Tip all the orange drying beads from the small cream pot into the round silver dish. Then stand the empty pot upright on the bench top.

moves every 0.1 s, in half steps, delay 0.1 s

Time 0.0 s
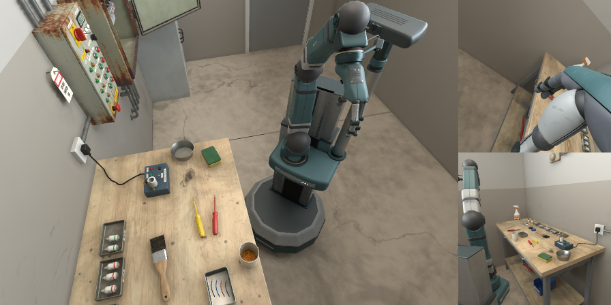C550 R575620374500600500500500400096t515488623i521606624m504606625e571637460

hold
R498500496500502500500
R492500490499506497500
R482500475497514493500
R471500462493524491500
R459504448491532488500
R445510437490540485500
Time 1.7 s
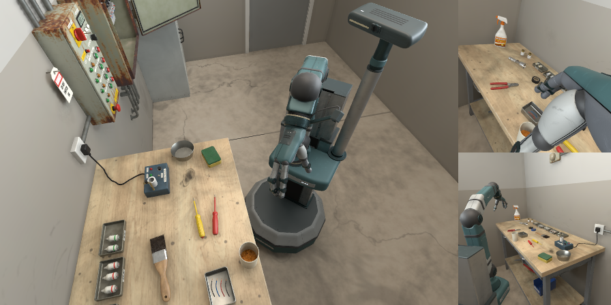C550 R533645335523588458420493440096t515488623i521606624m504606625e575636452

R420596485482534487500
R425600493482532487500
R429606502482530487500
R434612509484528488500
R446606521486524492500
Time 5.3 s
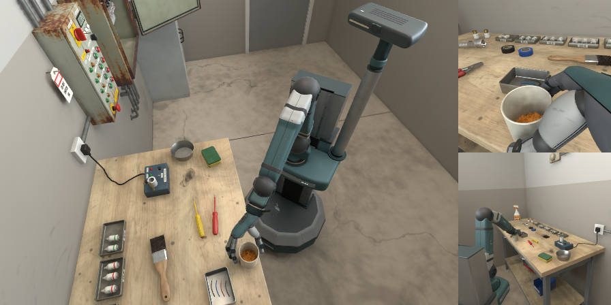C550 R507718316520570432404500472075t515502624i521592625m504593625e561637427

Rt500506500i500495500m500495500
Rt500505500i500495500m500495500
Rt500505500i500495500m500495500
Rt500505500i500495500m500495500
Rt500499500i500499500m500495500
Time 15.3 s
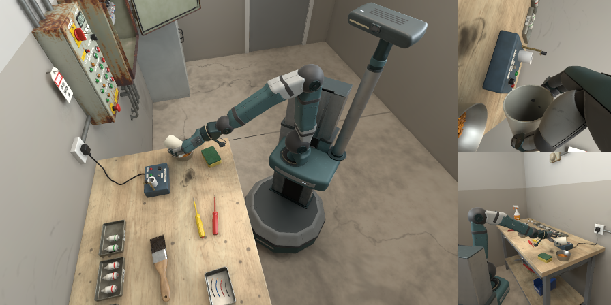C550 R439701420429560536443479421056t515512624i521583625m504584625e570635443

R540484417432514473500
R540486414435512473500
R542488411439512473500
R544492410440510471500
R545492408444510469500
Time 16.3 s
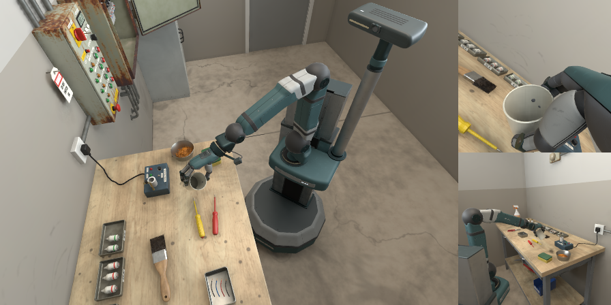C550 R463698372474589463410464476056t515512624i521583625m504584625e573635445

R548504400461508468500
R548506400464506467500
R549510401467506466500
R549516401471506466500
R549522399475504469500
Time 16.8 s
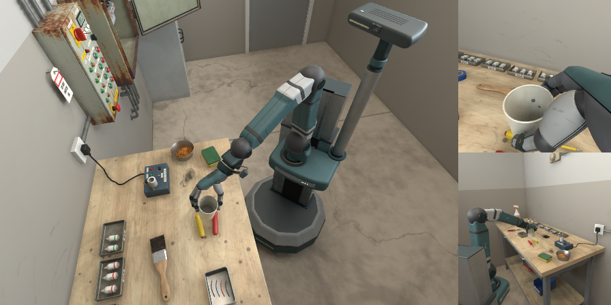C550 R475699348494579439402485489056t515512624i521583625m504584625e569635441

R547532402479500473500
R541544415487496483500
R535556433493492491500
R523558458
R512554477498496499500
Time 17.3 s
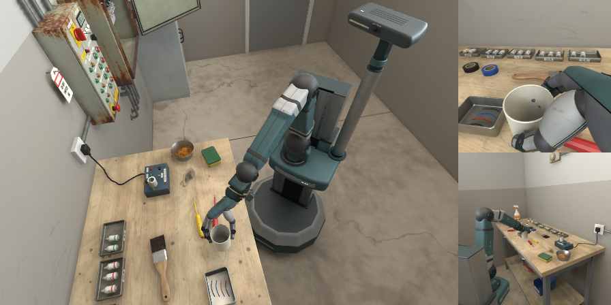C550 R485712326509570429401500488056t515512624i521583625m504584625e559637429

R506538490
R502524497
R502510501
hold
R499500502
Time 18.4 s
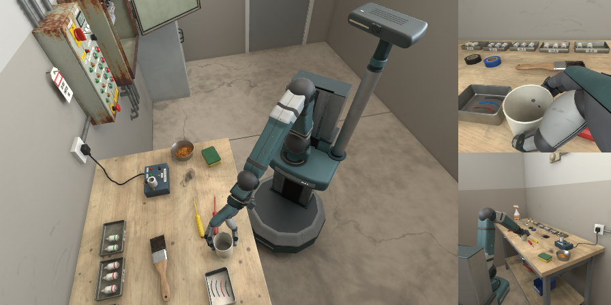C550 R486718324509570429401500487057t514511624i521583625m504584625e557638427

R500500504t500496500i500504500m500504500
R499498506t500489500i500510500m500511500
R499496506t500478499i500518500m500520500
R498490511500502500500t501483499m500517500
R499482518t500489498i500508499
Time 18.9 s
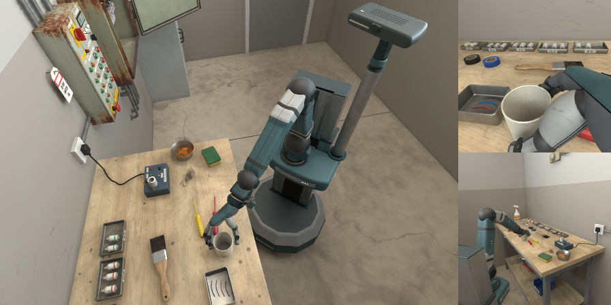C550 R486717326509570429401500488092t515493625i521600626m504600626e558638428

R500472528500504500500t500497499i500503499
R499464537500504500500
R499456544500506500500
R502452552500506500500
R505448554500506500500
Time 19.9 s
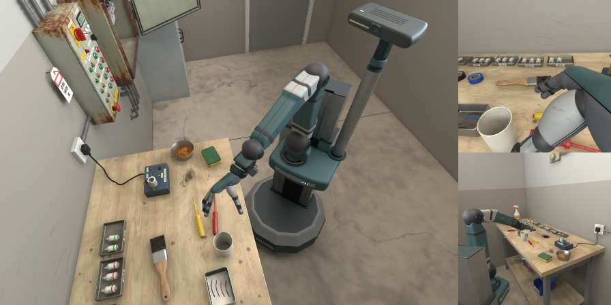C550 R487697347502570428400500498096t515488623i521605624m504606625e575635447

R499490509501502498500
hold
R500500500500500500500
hold
hold
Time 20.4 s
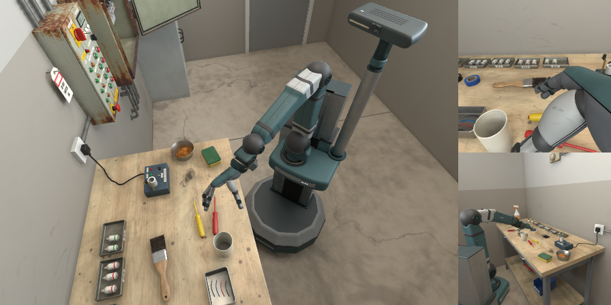C550 R487695349501570429400500499096t515488623i521605624m504606625e576636448

hold
hold
hold
hold
hold
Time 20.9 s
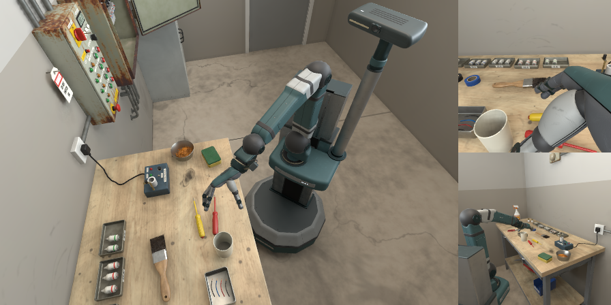C550 R487695348501570429400500499096t515488623i521605624m504606625e576636448

hold
hold
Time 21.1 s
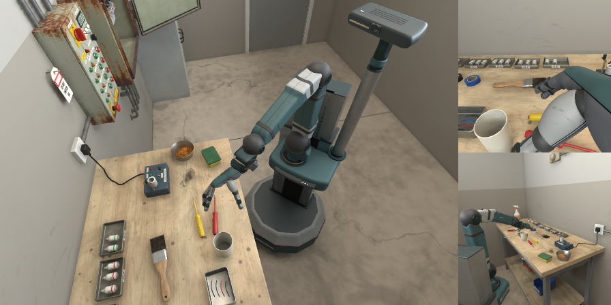C550 R487695348501570429400500499096t515488623i521605624m504606625e576636448

hold
hold
hold
hold
hold
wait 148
done
